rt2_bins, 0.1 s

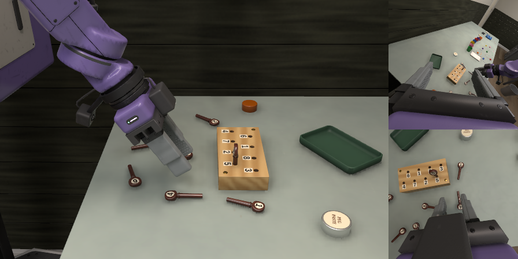R 462 -100 847, 54 7 -84, 15 -99 1, 38. L 521 218 1072, 50 -75 -44, -77 -62 18, 94. Camera 584 -621 1202, -16 85 -50, 98 18 -1

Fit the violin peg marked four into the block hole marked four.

0 122 124 124 129 121 129 152 128 128 128 128 128 128 0
